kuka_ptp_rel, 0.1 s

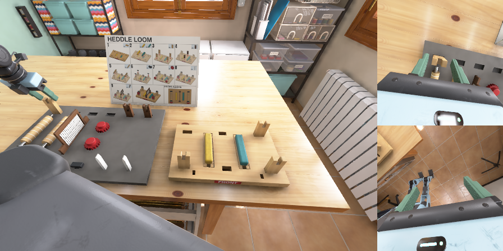R joints 15 114 25 122 -58 95 -141, 326 -378 270, 0 0 -100, 0 -100 0, 110. L joints 122 87 -105 57 95 -70 -10, 405 786 96, 32 12 -94, 35 -94 0, 54. Torso joints 472. Base. Head 24 45. Camera 144 33 474, 65 29 -71, 40 -91 0

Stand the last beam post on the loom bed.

L: PTP_REL {A1 -1.52, A2 -0.24, A3 -0.57, A4 -0.16, A5 0.94, A6 1.72, A7 0.44}
L: GRIP(14.4)
